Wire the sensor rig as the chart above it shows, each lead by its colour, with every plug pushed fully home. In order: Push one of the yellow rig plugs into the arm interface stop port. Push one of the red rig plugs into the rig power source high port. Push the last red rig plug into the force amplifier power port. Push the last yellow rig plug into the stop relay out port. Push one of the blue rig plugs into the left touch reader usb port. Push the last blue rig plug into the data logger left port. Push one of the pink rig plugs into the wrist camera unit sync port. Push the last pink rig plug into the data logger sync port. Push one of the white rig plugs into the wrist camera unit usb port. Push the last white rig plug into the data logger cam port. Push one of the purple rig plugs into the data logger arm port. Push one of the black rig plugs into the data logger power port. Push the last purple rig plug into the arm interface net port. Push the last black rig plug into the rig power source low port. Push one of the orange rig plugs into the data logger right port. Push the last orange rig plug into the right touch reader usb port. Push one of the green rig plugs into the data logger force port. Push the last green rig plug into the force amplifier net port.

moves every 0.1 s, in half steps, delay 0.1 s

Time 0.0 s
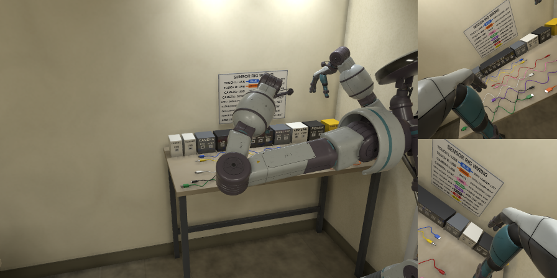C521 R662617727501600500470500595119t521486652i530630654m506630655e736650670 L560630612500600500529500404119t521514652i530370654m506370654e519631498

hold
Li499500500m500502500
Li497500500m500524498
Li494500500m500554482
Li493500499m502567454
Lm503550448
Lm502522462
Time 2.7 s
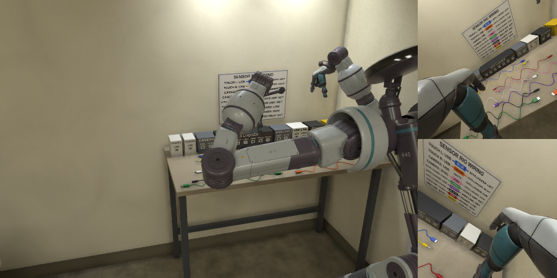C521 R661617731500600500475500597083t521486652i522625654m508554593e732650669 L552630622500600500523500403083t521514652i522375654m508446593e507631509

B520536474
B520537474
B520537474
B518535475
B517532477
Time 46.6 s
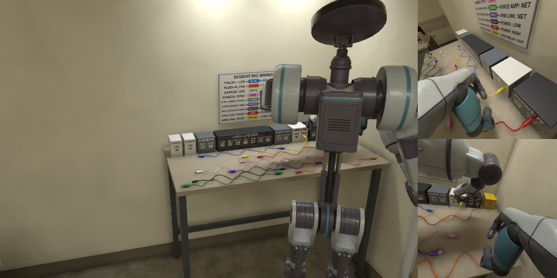C521 R695662670475597506523500597008t524538633i526578636m508554593e726687559 L666680736517595528599483497011t524464634i526419635m508446593e582616684

R401534529500488500500 L388480486498534506500e365476503
R401532529502488501500 L391478485498534506500e366470496
R400534527502488501500 L392478484498534506500e370468488
R400534527502488501500 L391478483499534504500e369468480
R400530527500488500500 L391476480499534504500e370466473
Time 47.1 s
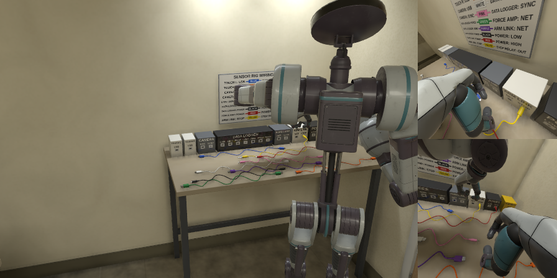C521 R669671677475597503513501599008t524538633i526578636m508554593e714691566 L638675732520596522594488467011t524464634i526419635m508446593e548610684

R400528527500488500500 L393476477500532506500e371464466
R399524529502488501500e469502536 L396474471502532504500e373464457
R399520529502488501500e493490544 L398470465502532504500e373464446
R400514530503488500500e503480555 L399468461502532504500e373464436
R399512529502488501500e505476562 L402470461502532504500e377464426
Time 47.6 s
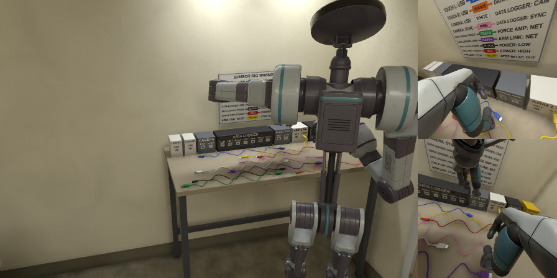C521 R643677684475597500502501600008t524537633i526578636m508554593e705692576 L611668724522596517580493441011t524464634i526419635m508446593e514601674

R396510529502488501500e511470570 L401472462502534504500e377466416
R397510530500488503500e509464576 L399470464503534503500e379466404
R397508530500488503500e515456584 L399470461502532501500e384466392
R397508530500488503500e506454585 L401470459502532501500e389466383
R400512530502488501500e477468570 L404470462503532503500
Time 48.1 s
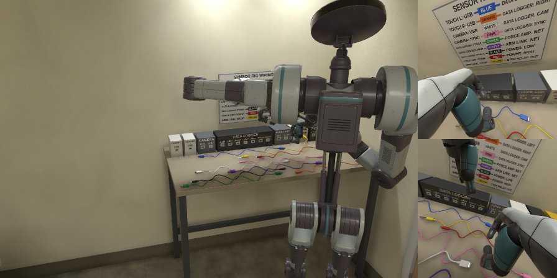C521 R616680692475597498491500600008t524537633i526578636m508554593e707683595 L585660714523596513560497420011t524464634i526419635m508446593e483592652

R401518529500488503500e447486549 L409472464503530503500
R407532525500488503500e440498530 L421476469502524501500
R417548523502490501500e446502517 L434480475502520501500
R436562519502494501500 L459488486500512500500
R454562516502496501500
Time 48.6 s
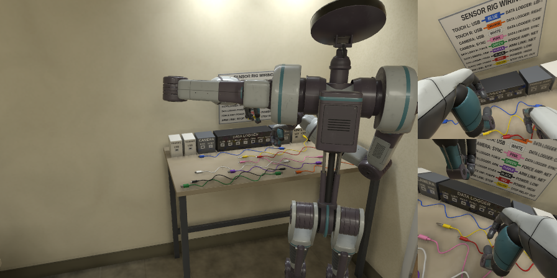C521 R592688698475597495481501598008t524537633i526578636m508554593e696679607 L565654705523597510540500408011t524464634i526419635m508446593e463585623

R468554512502496501500
R478544510 L503500503500500500500
R485526505502498501500 L500500500
hold
hold
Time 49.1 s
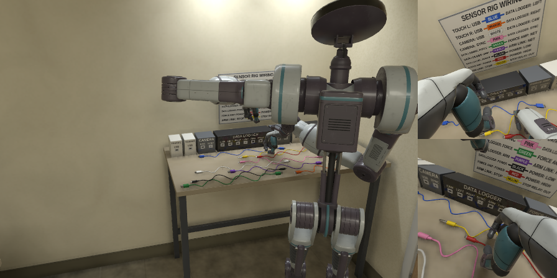C521 R585699701475597494478500597008t524537633i526578636m508554593e690681607 L564654705524597510539500408011t524464634i526419635m508446593e461584619

hold
hold
hold
hold
hold
hold
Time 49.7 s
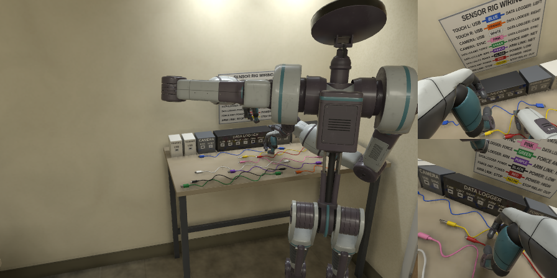C521 R585699701475597494478500598008t524537633i526578636m508554593e690681606 L564654705524597510539500408011t524464634i526419635m508446593e461584619

R490508499
R479516500499498502500
R473524501
R477528502500498500500
R486526498
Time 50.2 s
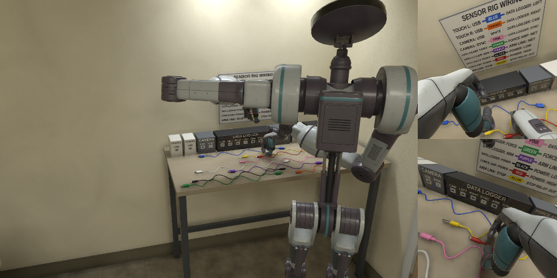C521 R581702701475596493477500597008t524537633i526578636m508554593e687681606 L564654705524597510539500408011t524464634i526419635m508446593e461584619

R496520499
R500510500
hold
R500500500
hold
Rt500502500i500498500
Rt500505500i500495500
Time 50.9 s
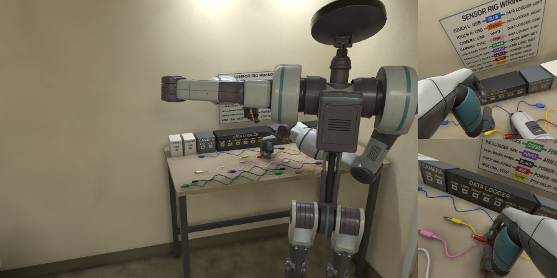C521 R580706701475597494476500597008t524538633i526578636m508554593e686682605 L564654705524597510539500408011t524464634i526419635m508446593e461584619

Rt500505500i500495500
Rt500504500i501495500
Rt500503500i501495500
Rt500503500i501495500
Rt500503500i501495500
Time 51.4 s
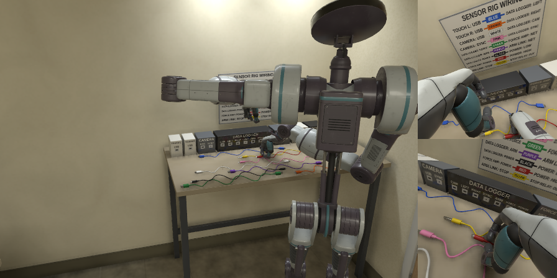C521 R580706701475597494476500597000t524543633i527571636m508554593e686682605 L564654705524597510539500408011t524464634i526419635m508446593e461584619

Rt500504500i500495500
Rt500504500
Rt500504500
Rt500500499
Rt500503498i501495497m500500499
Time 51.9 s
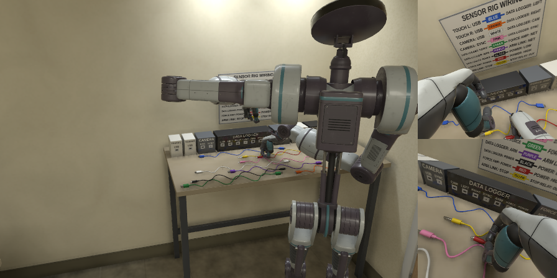C521 R580706701475597494476500597000t524547634i527566636m508554593e686682605 L564654705524597510539500408011t524464634i526419635m508446593e461584619

Rt501507495i502491494m500500496
Rt502511494i503489493
Ri502489493m500500496
Rm500500496
R500496500t501508497i498492496m500500496
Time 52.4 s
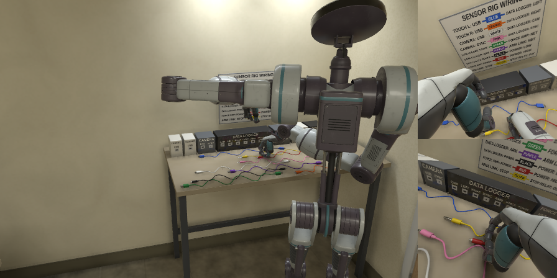C521 R580706701475597494476500597000t524550631i529563634m508554588e686682605 L564654705524597510539500408011t524464634i526419635m508446593e461584619

R503480503i502491495m500500496
R509464505500506500500t502509496m500500496
R519454511500516500500i502490494m500500496e501494508
R528454514500528500500m500500496e496498505
R537452519500534500500m500501497
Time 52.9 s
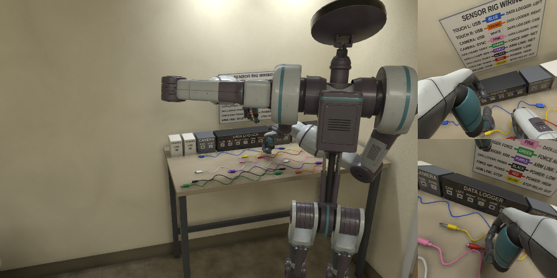C521 R582699702474596496484500599000t523550632i529563635m509555582e686681606 L564654705524597510539500408011t524464634i526419635m508446593e461584619

R540456521498538499500t502507497i500494496m500501497
R543464524500540497500t501503499i499499498m500501497
R543474524500540497500t501499500i499502500m500501498
R541484522500540497500m500500502
R541488522501540498500m500499505e488498505
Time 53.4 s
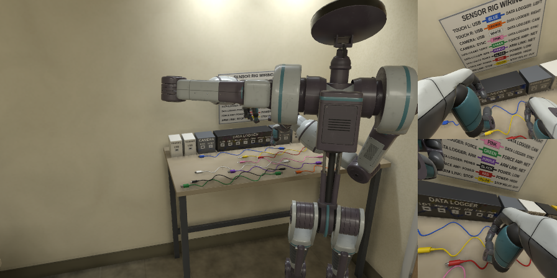C521 R593689708474596504518500598000t524549632i528565635m509556577e682682606 L564654705524597510539500408011t524464634i526419635m508446593e461584619

R544492522501540498500m500499506e509486521
R546494524500540497500e510482525
R544496525500540497500m500500503e494486519
R541500522498540499500e497484521
R541506522498540499500t500501500e506482526
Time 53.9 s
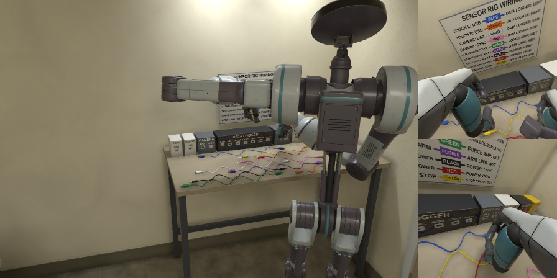C521 R604687714477596514551500586000t524548632i528565635m509555584e682680610 L564654705524597510539500408011t524464634i526419635m508446593e461584619

R544506525500540497500e502482525
R543510524500540497500i500499499e505478528
R543508524501540498500e505474531
R543510524498540499500e510470535
R543512524498540499500e504472532
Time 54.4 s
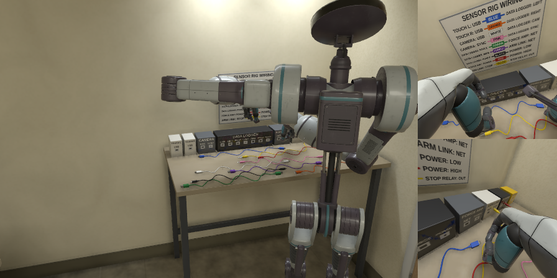C521 R616689721483596521578500562000t524548632i528565635m509555585e683674616 L564654705524597510539500408011t524464634i526419635m508446593e461584619

R543510524498540499500i500498500e506468536
R540512521500538500500t501501500e501472533
R536512520500534500500e501474530
R531510516498530499500e501474527
R525506514498524499500e500476524
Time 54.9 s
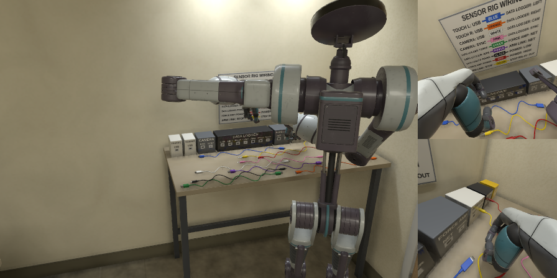C521 R626692727491596525594501533000t524548632i528565635m509555585e684668624 L564654705524597510539500408011t524464634i526419635m508446593e461584619

R519504511500518500500e501482517
hold
hold
hold
R500500500
hold
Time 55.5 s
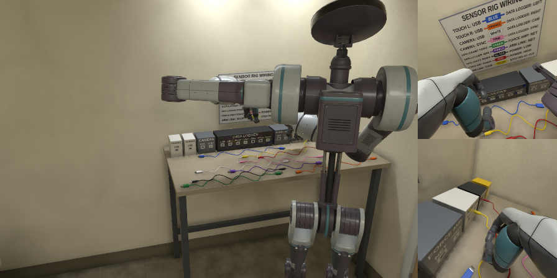C521 R629693728494596526597500523000t524548632i528565635m509555585e685664628 L564654705524597510539500408011t524464634i526419635m508446593e461584619

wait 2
R497486497500498500500t500501500i500500499m500500501
R493476496500494500500t500496500i499506500m500499504
R485476493500486500500t500491501i498512500m500500507
R481492486498476499500t500490502i498513500m500500507
R473502479498468499500t501493500m500500503
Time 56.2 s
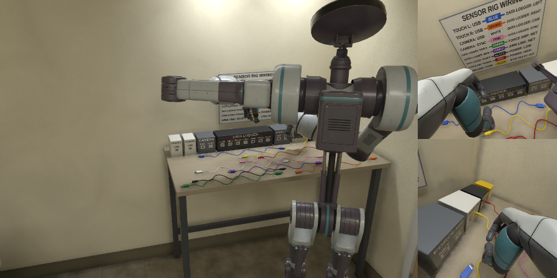C521 R627689727492596525596500530000t524543633i527573635m509554590e686663628 L564654705524597510539500408011t524464634i526419635m508446593e461584619

R469504478500464500500m500500502e536504489
R466502478502462501500i500501500
R467500477500462500500t500499500
R466500476499462502500
R467494477499462502500 L500500500
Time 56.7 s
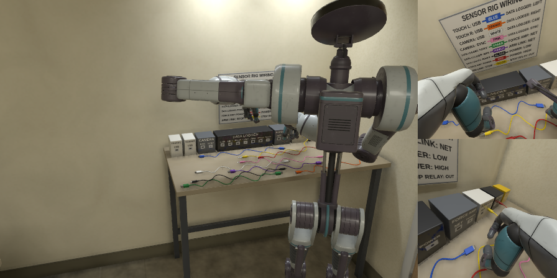C521 R619690721486597521581499559009t524538633i526579635m509554593e693664626 L564654705524597510539500408011t524464634i526419635m508446593e461584619

R469492478500460503500e535494496
R466492478500460503500e534492497
R467494480499462502500e531492498
R466494478499462502500e525494498
R467496480499462502500e527494497
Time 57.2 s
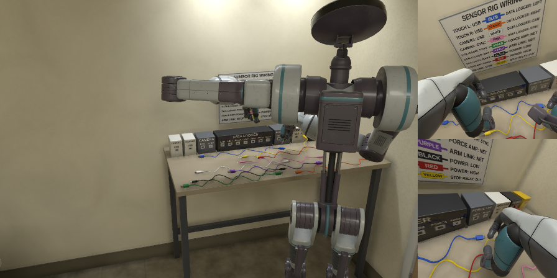C521 R610688715479597515556499583009t524537633i526579635m509554593e701663624 L564654705524597510539500408011t524464634i526419635m508446593e461584619

R466500478500462503500e527494497
R467504480500462503500
R467508477499462502500
R466508478499462502500
R466508478500462503500
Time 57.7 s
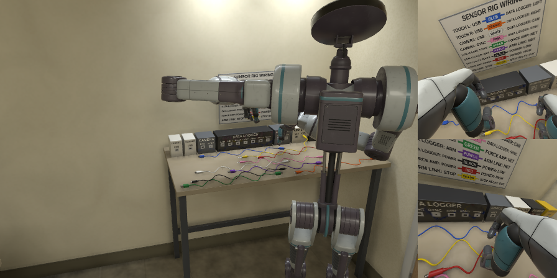C521 R601689709476597507525500597009t524537633i526579635m509554593e707662624 L564654705524597510539500408011t524464634i526419635m508446593e461584619

R467514480500462503500e520490501
R467518480500462503500e517488504
R467520480499462502500
R467524480499464502500
R470526482500468503500
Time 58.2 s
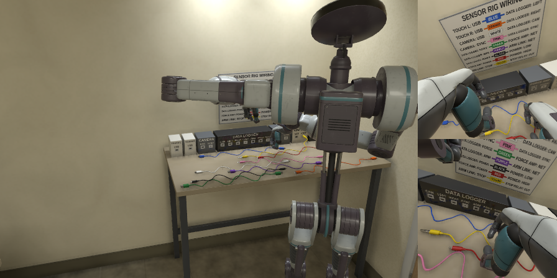C521 R591693703475597498491500600009t524537633i526579635m509554593e710659625 L564654705524597510539500408011t524464634i526419635m508446593e461584619

R475522486500472503500
R481518489499478502500
R485512493499484502500
R493508496
R497502500502496501500
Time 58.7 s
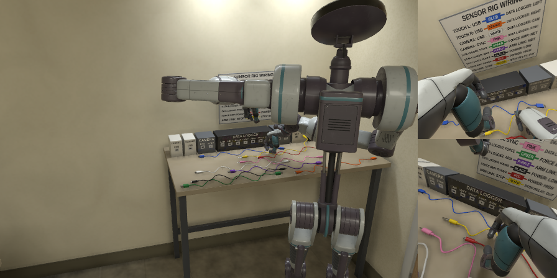C521 R586698700475597493471500596009t524537633i526579635m509554593e711658625 L564654705524597510539500408011t524464634i526419635m508446593e461584619

hold
R500500500500500500500
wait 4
R492508501500498500500
R483516501500496500500
R480524501500494500500e486500507
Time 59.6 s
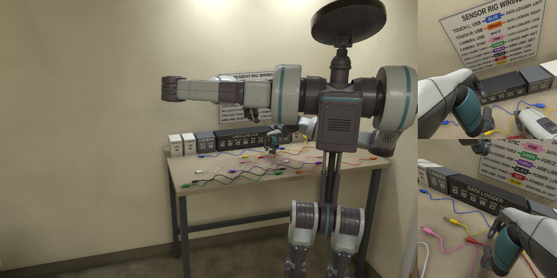C521 R585699700475597493470500595009t524537633i526579635m509554593e710658625 L564654705524597510539500408011t524464634i526419635m508446593e461584619

R483526501
R492522501
R497516500
R500508500
hold
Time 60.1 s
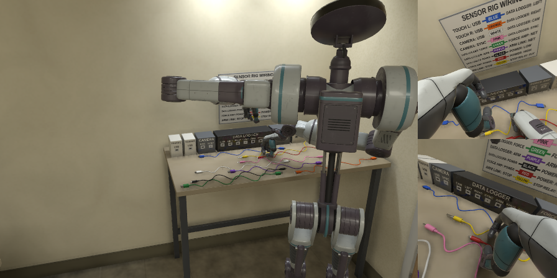C521 R582704700476597492467500595009t524537633i526579635m509554593e707659626 L564654705524597510539500408011t524464634i526419635m508446593e461585619

hold
hold
R500502500
R500506500
R500508500
R500510500
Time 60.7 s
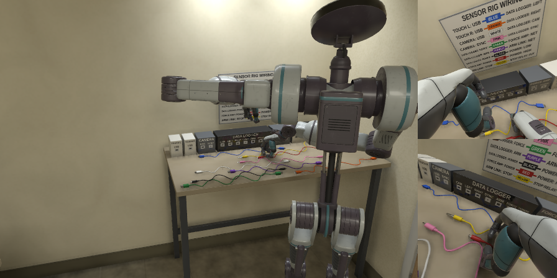C521 R582705700475597492467500595009t524537633i526579635m509554593e707660625 L564654705524597510539500408011t524464634i526419635m508446593e461584619

R500508500
R500510500
R500508500
R500510500
R500500500
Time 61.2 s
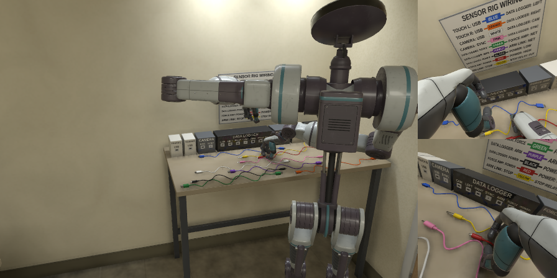C521 R582707700475597492467500595009t524538633i526579635m509554593e707661625 L564654705524597510539500408011t524464634i526419635m508446593e461584619

hold
hold
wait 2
Rt499500501
hold
R497496500498498499500
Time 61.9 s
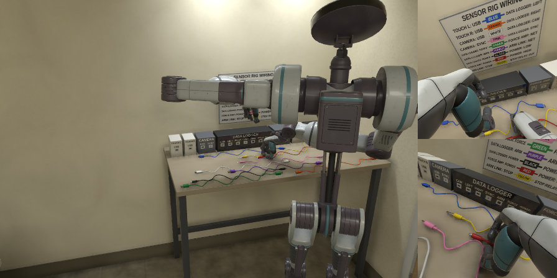C521 R582707700475597492467500595009t524538633i526579635m509554593e707661625 L564654705524597510539500408011t524464634i526419635m508446593e461585619

R494494498
R490496497
R485500495
R485500495
R487498497
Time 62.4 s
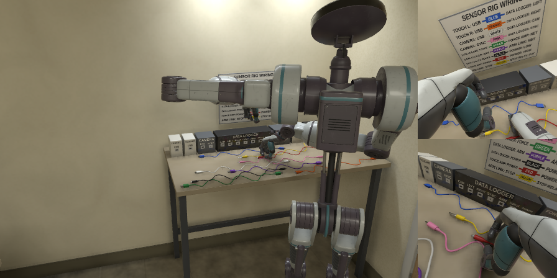C521 R579706699476597491467500594009t524538634i526579635m509554593e705661626 L564654705524597510539500408011t524464634i526419635m508446593e461585619

hold
hold
R500502500
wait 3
Rt500504499i500496500
Rt501505499
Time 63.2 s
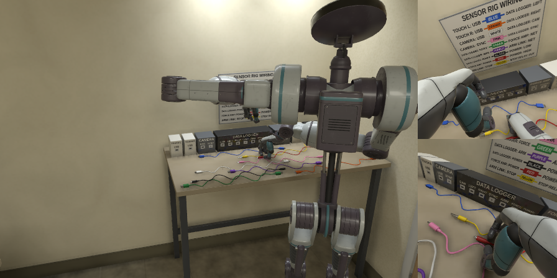C521 R578706699476597491467500594009t524538634i526579635m509554593e704661626 L564654705524597510539500408011t524464634i526419635m508446593e461584619

Ri501495500
Rt500503500i500495500
Ri501495500
Rt500502500i501495500
Rt500503500i500495500
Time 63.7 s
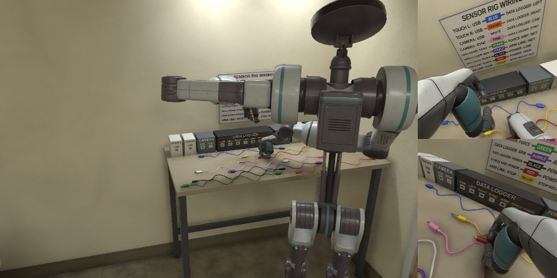C521 R578706699476597491467500594000t524543633i527572635m509554593e704661626 L564654705524597510539500408011t524464634i526419635m508446593e461585619

Rt500504500i500495500
Rt500504500i500495500
Rt501502499i501497498m500500499
Rt501506497i501494496m500500496
Rt501510494i502490493
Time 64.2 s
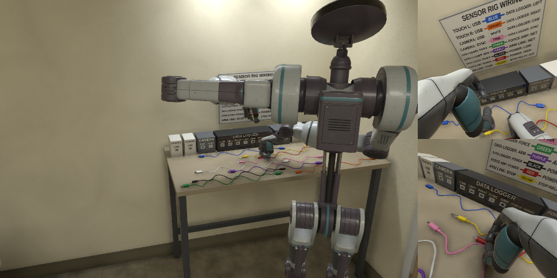C521 R578706699476597491467500594000t524545634i527568637m509554593e704661626 L564654705524597510539500408011t524464634i526419635m508446593e461584619

R500500500t501511494m500500496
Rt501512494i502488494m500500496
Rm500500496
Rm500500496
Rt501511495i502489494
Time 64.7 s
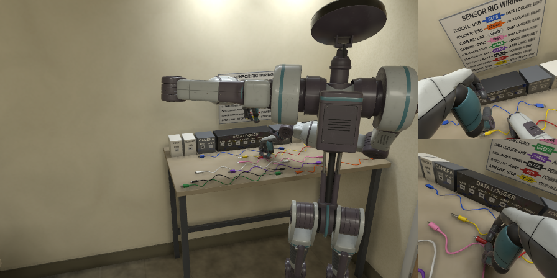C521 R578706699476597491467500594000t524545634i527568636m509555586e704661626 L564654705524597510539500408011t524464634i526419635m508446593e461584619

Rt501505498i501495497m500500499
Rt500499500i500500499m500500502
Ri500501500
Rt500498500
Ri500502500
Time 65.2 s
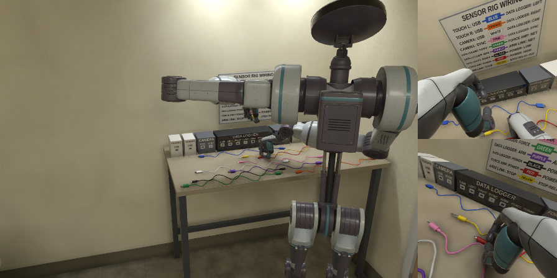C521 R578706699476597491467500594000t524544634i527568636m509554586e704661626 L564654705524597510539500408011t524464634i526419635m508446593e461585619

Rt500497500i500503500
Rt500495500i499506500m500500501
Rt500496500i499506500m500500504
Rt500499500i499504499m500500505
Rm500500505
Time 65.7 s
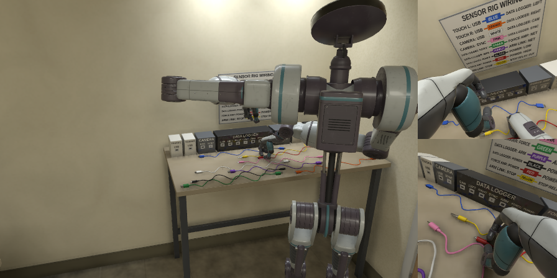C521 R578706699476597491467500594005t524539634i527574636m509554587e704661626 L564654705524597510539500408011t524464634i526419635m508446593e461584619

hold
hold
R502500501m500500501
R504502501
hold
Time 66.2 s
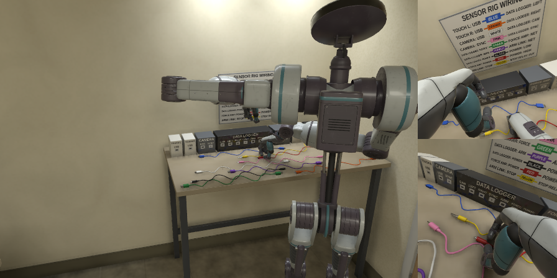C521 R578706699476597491467500594005t524540634i526576636m509554592e704661626 L564654705524597510539500408011t524464634i526419635m508446593e461584619

hold
Rt500501500
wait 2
Rt500502500i500497500
Rt500505500i501495500
Ri501495500
Rt500504500i501495500
